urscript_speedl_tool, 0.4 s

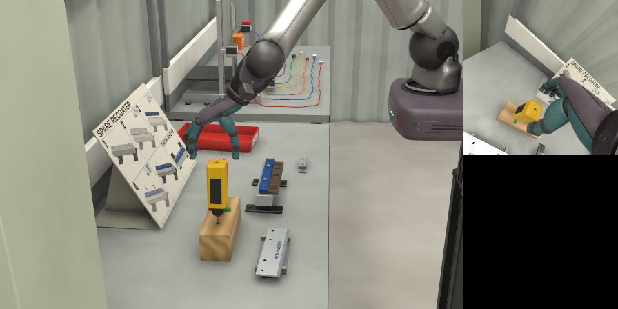R -56 503 1192, 0 100 0, -99 0 14, 80, tips 15 -1 124, 21 94 125, 4 95 125, -12 95 122, -28 97 106. Base. Camera 752, -1 39 92, 100 3 0

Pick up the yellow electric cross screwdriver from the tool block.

speedl(in_tool([0.000, -0.004, 0.087, 0.00, 0.00, 0.00]), a=5)
rq_move(87)
set_thumb([0.000, 0.016, 0.000])
set_index([0.000, -0.017, 0.000])
set_middle([0.000, -0.014, 0.000])
set_ring([0.000, -0.014, 0.000])
set_little([0.001, -0.035, 0.008])
set_base([0.000, 0.000, 0.000])
